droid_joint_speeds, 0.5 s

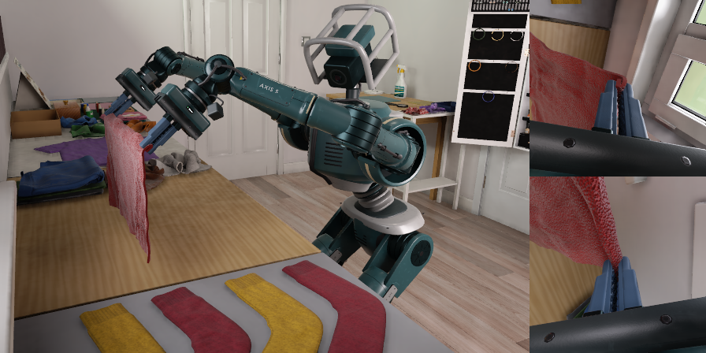R joints 120 27 -101 69 79 -66 -44, 686 -172 1106, 77 -1 -64, 64 0 77, 4. L joints 114 31 -90 69 73 -72 -49, 684 202 1104, 76 2 -65, 65 -1 76, 4. Torso joints 246. Base. Camera 913 1134 1337, -44 -84 -30, -89 46 1

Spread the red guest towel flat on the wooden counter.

[-0.10, 0.09, -0.05, 0.22, -0.17, 0.10, 0.20, 1.00, -0.09, 0.11, -0.10, 0.23, -0.12, 0.14, 0.19, 1.00, -0.002, 0.000, 0.000, 0.000]
